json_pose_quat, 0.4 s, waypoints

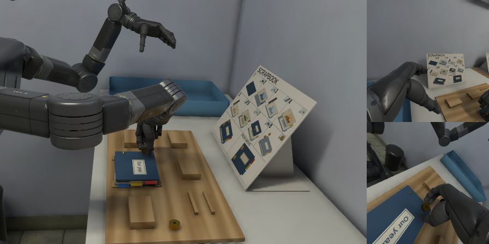R 496 -81 50, 0 0 -100, -27 96 0, 32, tips 14 23 124, 23 70 125, 6 70 126, -10 40 66, -22 39 59. L 548 282 292, 21 -72 -66, -96 -3 -28, 96, tips 15 12 123, 21 -106 124, 4 -106 125, -13 -107 122, -28 -104 102. Base. Camera 405 -1064 521, 18 92 -36, 98 -16 10
{"right": {"position": [0.496, -0.081, 0.050], "rotation": [0.002, -0.137, 0.991, -0.001], "gripper": 0.032, "thumb": [0.014, 0.023, 0.124], "index": [0.023, 0.070, 0.125], "middle": [0.006, 0.070, 0.126], "ring": [-0.010, 0.040, 0.066], "little": [-0.022, 0.039, 0.059]}, "left": {"position": [0.548, 0.282, 0.292], "rotation": [0.182, 0.613, -0.672, 0.373], "gripper": 0.096, "thumb": [0.015, 0.012, 0.123], "index": [0.021, -0.106, 0.124], "middle": [0.004, -0.106, 0.125], "ring": [-0.013, -0.107, 0.122], "little": [-0.028, -0.104, 0.102]}, "base": [0.000, 0.000, 0.000]}

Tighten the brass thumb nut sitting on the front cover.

{"right": {"position": [0.496, -0.080, 0.050], "rotation": [0.005, -0.550, 0.835, 0.002], "gripper": 0.027, "thumb": [0.015, 0.027, 0.124], "index": [0.023, 0.066, 0.125], "middle": [0.006, 0.066, 0.126], "ring": [-0.010, 0.041, 0.066], "little": [-0.021, 0.039, 0.059]}, "left": {"position": [0.548, 0.283, 0.292]}}
